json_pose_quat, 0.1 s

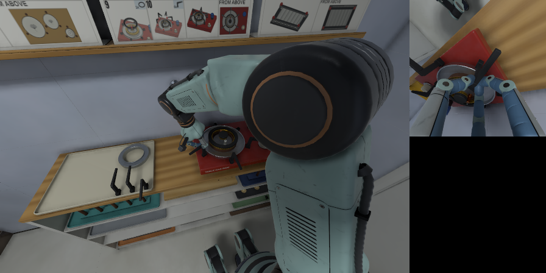R 442 34 125, 0 -33 -94, 96 27 -10, 3, tips 0 -13 146, 7 5 144, -4 5 144. Base. Head -23 45. Camera 58 179 584, 65 -27 -71, -39 -92 0
{"arm": {"position": [0.442, 0.034, 0.125], "rotation": [0.100, 0.587, 0.792, -0.135], "gripper": 0.003, "thumb": [0.000, -0.013, 0.146], "index": [0.007, 0.005, 0.144], "middle": [-0.004, 0.005, 0.144]}, "base": [0.000, 0.000, 0.000], "head": [-0.395, 0.784]}

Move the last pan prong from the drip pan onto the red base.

{"arm": {"position": [0.442, 0.033, 0.123], "rotation": [0.096, 0.590, 0.790, -0.140], "gripper": 0.001, "thumb": [0.000, 0.004, 0.137], "index": [-0.008, -0.004, 0.133], "middle": [0.010, -0.006, 0.133]}, "head": [-0.394, 0.784]}
